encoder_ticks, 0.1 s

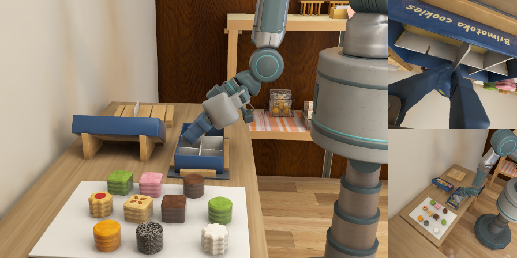R joints -59 52 122 43 -40 -4, 408 424 53, 65 24 -72, -33 94 2, 1. Torso joints 307. Base. Camera 39 1263 416, 37 -86 -35, -92 -39 0
1374,2638,3440,2536,1596,2004,1,307,0,0,2048

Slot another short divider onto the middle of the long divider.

1373,2642,3439,2535,1594,2006,0,307,0,0,2048
